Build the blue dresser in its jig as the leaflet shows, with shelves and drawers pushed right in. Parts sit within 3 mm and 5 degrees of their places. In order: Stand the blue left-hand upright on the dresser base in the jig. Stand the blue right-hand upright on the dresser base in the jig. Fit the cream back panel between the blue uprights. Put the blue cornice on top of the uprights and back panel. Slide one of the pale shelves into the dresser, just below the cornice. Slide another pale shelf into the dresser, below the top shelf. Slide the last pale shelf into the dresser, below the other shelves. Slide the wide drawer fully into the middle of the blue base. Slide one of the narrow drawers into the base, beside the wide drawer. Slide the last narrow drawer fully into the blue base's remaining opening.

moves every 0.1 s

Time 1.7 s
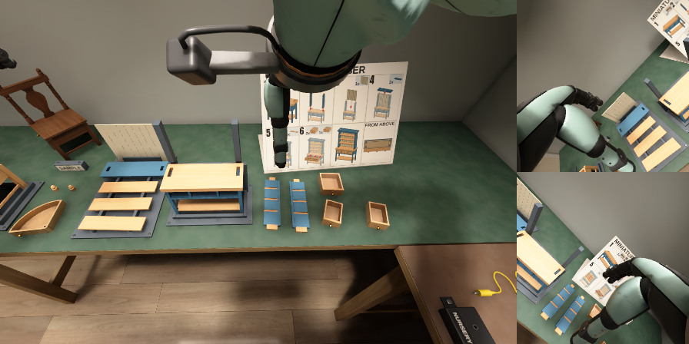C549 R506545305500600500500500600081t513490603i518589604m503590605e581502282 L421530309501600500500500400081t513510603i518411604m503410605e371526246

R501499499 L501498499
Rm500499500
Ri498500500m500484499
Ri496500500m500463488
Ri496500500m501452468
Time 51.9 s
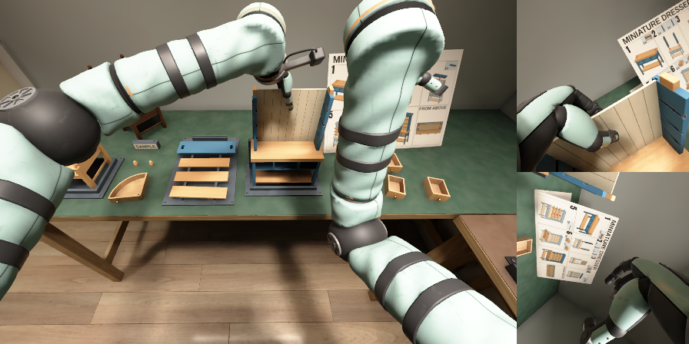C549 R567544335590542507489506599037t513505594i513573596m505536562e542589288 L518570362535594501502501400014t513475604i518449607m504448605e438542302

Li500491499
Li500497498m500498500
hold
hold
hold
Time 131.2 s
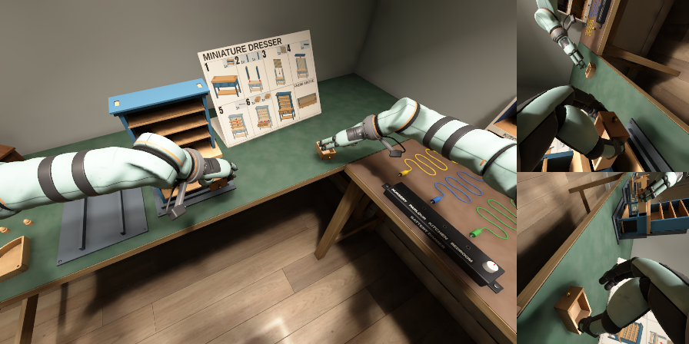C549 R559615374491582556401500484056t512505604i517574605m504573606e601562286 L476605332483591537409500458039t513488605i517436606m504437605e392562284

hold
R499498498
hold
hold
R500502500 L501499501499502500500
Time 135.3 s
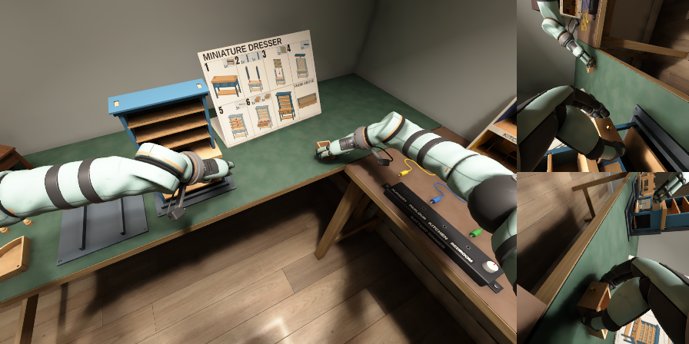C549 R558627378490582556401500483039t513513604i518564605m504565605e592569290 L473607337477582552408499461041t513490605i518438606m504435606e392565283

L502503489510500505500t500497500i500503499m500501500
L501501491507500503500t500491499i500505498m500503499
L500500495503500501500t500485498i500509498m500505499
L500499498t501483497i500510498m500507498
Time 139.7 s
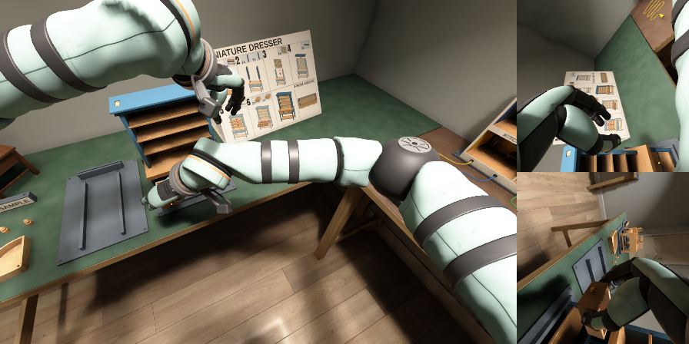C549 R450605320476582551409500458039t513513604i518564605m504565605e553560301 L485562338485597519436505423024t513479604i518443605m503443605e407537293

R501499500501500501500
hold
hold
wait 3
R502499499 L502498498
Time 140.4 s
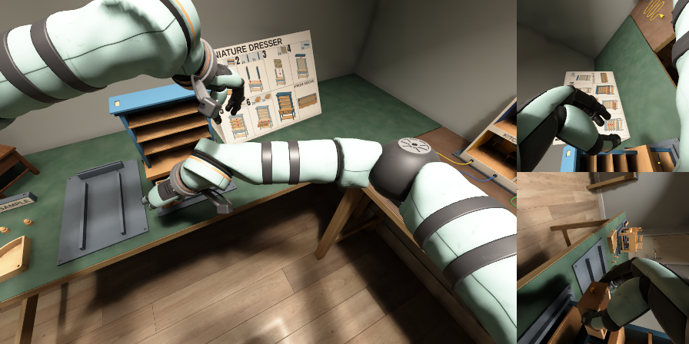C549 R450605320476582552409500458039t513513604i518564605m504565605e553561301 L485562338485597519436505423024t513479604i518443605m503443605e407537293

hold
hold
hold
R499498500502500500500
R498498501503500500500
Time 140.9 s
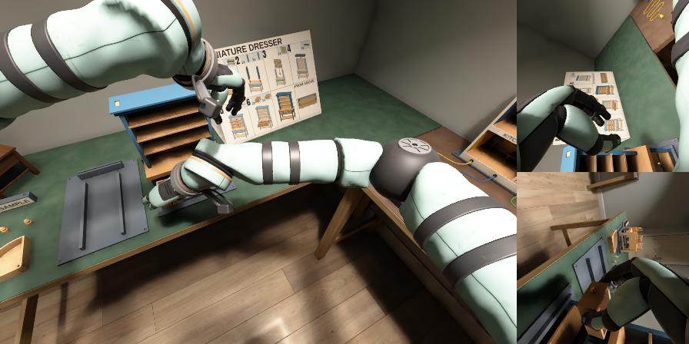C549 R450605321476581553409500458039t513513604i518564605m504565605e553561301 L485562338485597519436505423024t513479604i518443605m503443605e407537294

R498498502
R499498503
R499498505
R498499505
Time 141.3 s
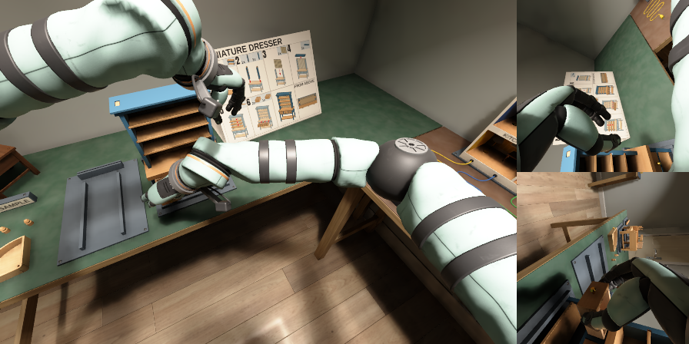C549 R449605323476581554409501458039t513513604i518564605m504565605e552561300 L485562338485597519436505423024t513479604i518443605m503443605e407537294

R499499502
R500498500
hold
hold
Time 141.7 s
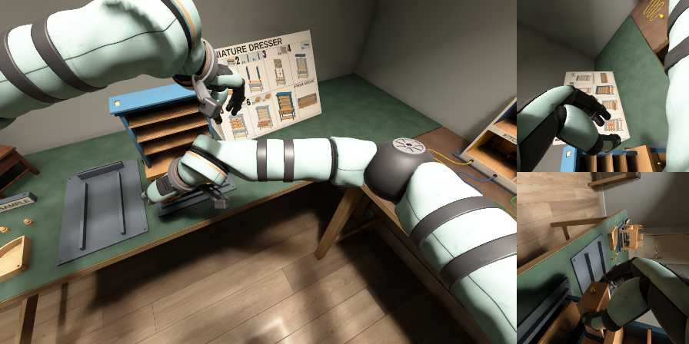C549 R448605324476581554409501458039t513513604i518564605m504565605e551561300 L485562338485597519436505423024t513479604i518443605m503443605e407537294

R500498501
R498499505
R496499509t502517497i499490499m500493498
R495498511500499500500
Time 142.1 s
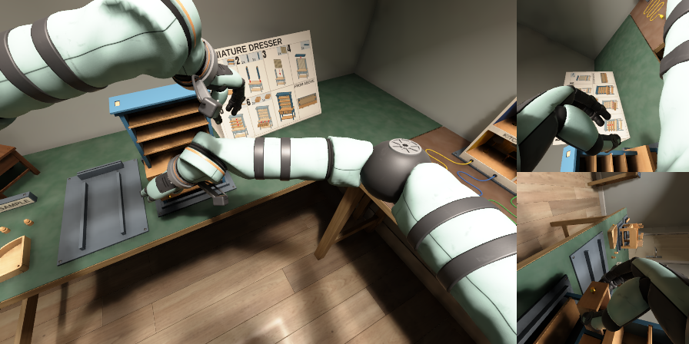C549 R447605326476581554409501458039t513513604i518564605m504565605e549561300 L485562338485597519436505423024t513479604i518443605m503443605e407537294

R496498509
R497498506t501513498i499492499m500495499
R499498503t500504500i500497500m500498500
R500498501t499500500i500501500m500501500
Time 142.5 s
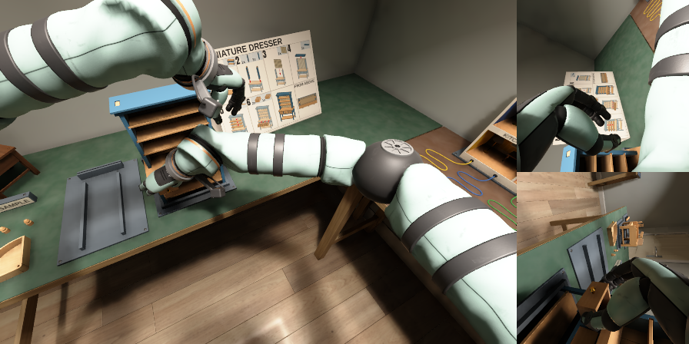C549 R446605330475581554410501457040t513513604i517565606m504565605e547561300 L485562338485597519436505423024t513479604i518443605m503443605e407537293

Rt500499500i501501500m500502500
R502499498t500498500i500502500m500502500
R505501493502500502500t500498500i500502500m500502500
R508503488505500503500t500501500i500499500m500497500 L501499499
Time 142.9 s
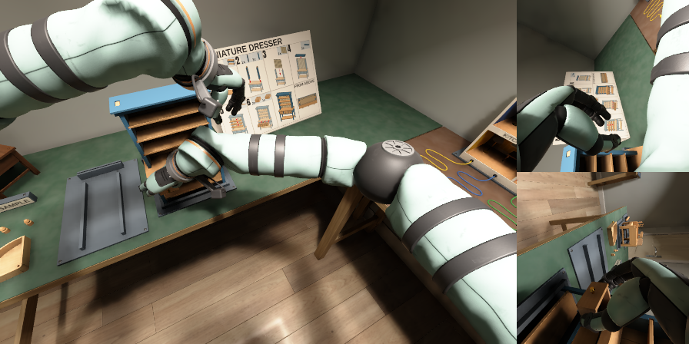C549 R446605329474580555410501457044t513510605i517567606m504567606e548562300 L485562338485597519436505423024t513479604i518443605m503443605e407537293

R511505484506500503500i500499500m500495500e516505501
R512505484506500503500t500501500i500499500
R508502489504500502500t500504499i500498499m500499499
Rt500510499i500494499m500496499
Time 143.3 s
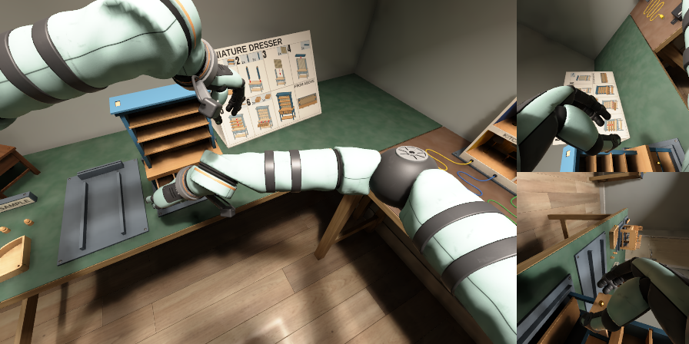C549 R450607324471574561410501457041t513512604i517566605m504564606e554565300 L485562338485597519436505423024t513479604i518443605m503443605e407537294

Rt500510499i500493499m500497499
R500499500t500509499i500494499m500496499
R499498502t500500501i500498500m500496500
R498498504t500499501i500501501m500500501
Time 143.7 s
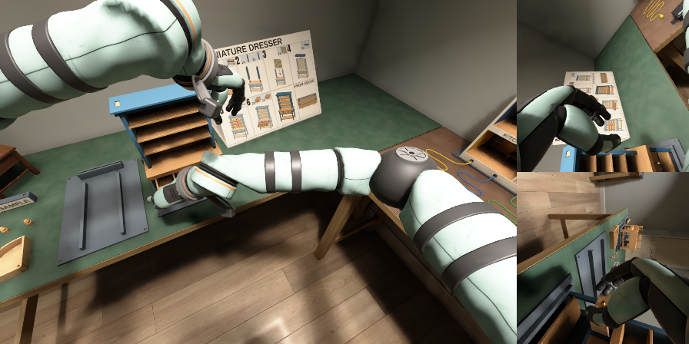C549 R450607324471574561410501457026t513521604i517559604m504560605e554564300 L485562338485597519436505423024t513479604i518443605m503443605e407537294

R495498509t500504499i500497500m500499500
R493498514t500499500i500500501
R494498513t500506499i500497499m500497499
R495498510t499499501i500500501m500499501
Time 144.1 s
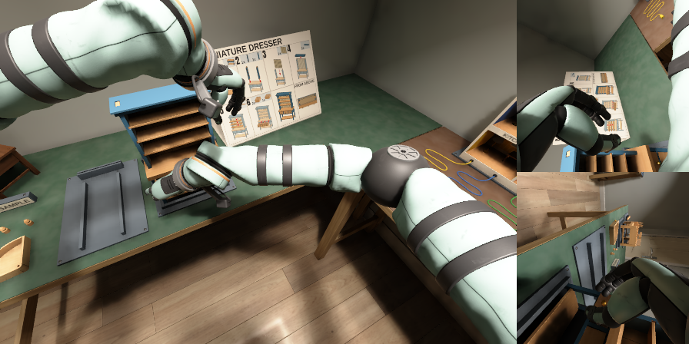C549 R447607330471574561410501457025t513522604i517558605m504559605e550564300 L485562338485597519436505423024t513479604i518443605m503443605e407537294

R498498506t500503500i500497500m500499500
R499499502t500508499i500494499m500498500
R500499501t500498500i501500500m499500500
Rm499500501
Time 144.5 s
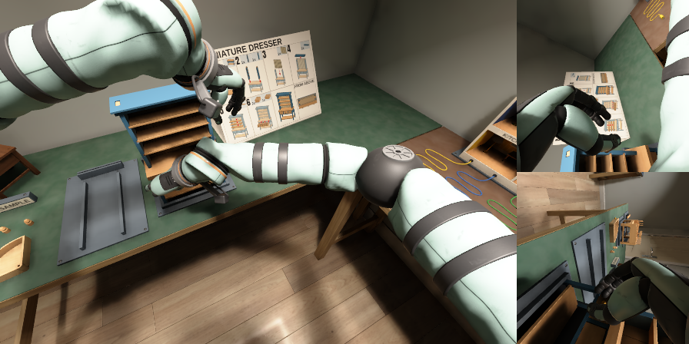C549 R446607332471574561410501457017t513527604i517554605m504557604e549564300 L485562338485597519436505423024t513479604i518443605m503443605e407537294

hold
hold
R501498499 L506492499t500503500i500497500m500497500
R502498498m499501501 L511485498t500509500i500491500m500491500
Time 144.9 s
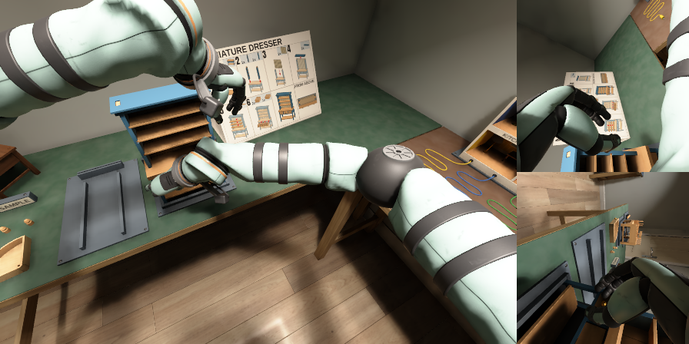C549 R446607332471574561410501457024t513521604i518557605m504557605e549564300 L486561339485597519436505423024t513479604i518442605m503442605e408536294

R504496494m499501501 L513483497500499499500t500514500i500486500m500486500
R507494488 L512484497t500517500i500483500m500483500
R516494479e518497502 L508490497t500516500i500484500m500484500
R527494471t500497501i499503500m501503500
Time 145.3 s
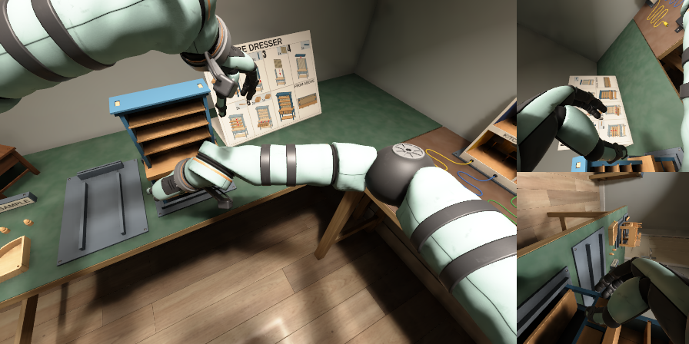C549 R449606327471574561410501457025t513521604i518557605m503558606e554563300 L490555338486597519437506422059t513496605i518424606m503425605e412532295

R538499466t500492501i499509500m501508500 L501498498500500500500
R545504464t500486500i500514500m501513499
R547505464t500483500i500517500m500516500
R544505467t500484500i500516500m500516500e543517487
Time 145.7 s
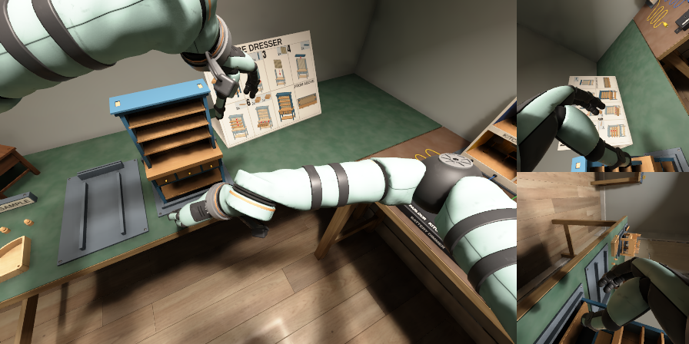C549 R467607312471573561410500457049t513509605i518570606m504570605e573568298 L490555338486597519437506422070t513502604i518419606m503419605e412532295

R533504475e532514488
R520503484e519511491
R509501492e509507495
hold
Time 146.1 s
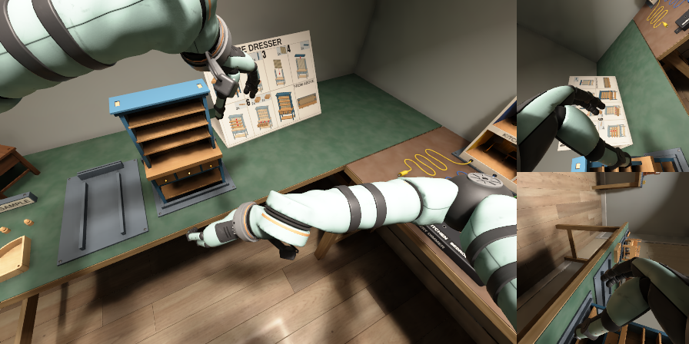C549 R477608304471574561410500457070t512498605i518581606m504581606e582573294 L490555338486597519437506422070t513502604i518419606m503419605e412532295

hold
hold
hold
hold
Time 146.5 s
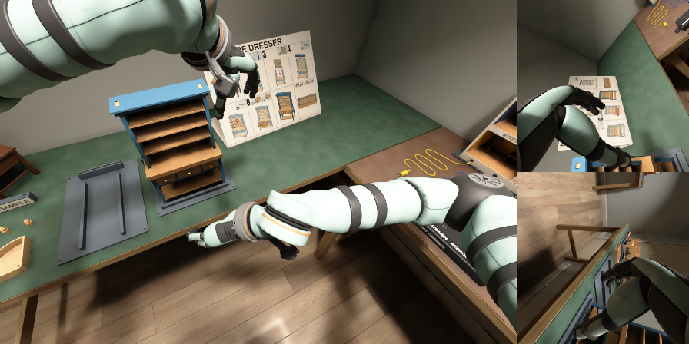C549 R477608304471574561410501457070t512498605i518581606m504581606e582573294 L490555338486597519437506422070t513502604i518419606m503419605e412532295

hold
hold
hold
hold
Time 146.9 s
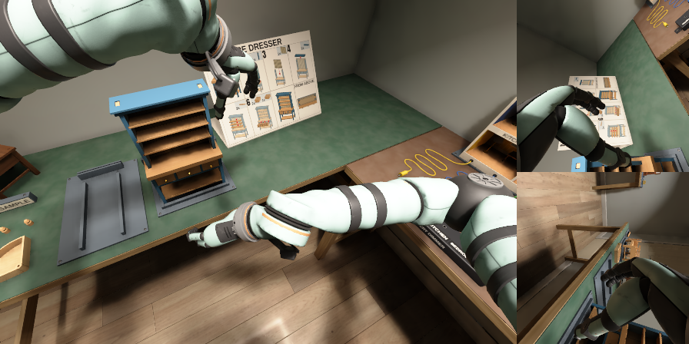C549 R477608304471574561410501457070t512498605i518581606m504581606e582573294 L490555338486597519437506422070t513502604i518419606m503419605e412532295

done
